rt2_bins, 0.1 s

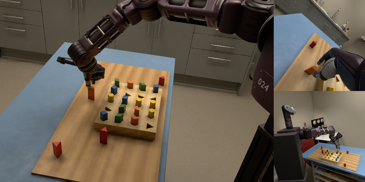R 420 -506 81, 0 0 -100, -63 -77 0, 12, tips 12 22 105, 13 57 106, 5 37 62, -8 34 55, -18 33 50. Base. Camera 607 353 675, -33 -75 -58, -93 35 8

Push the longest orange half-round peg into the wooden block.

0 129 128 125 129 127 129 236 128 130 128 128 126 128 128 128 128 128 128 128 128 128 128 128 128 128
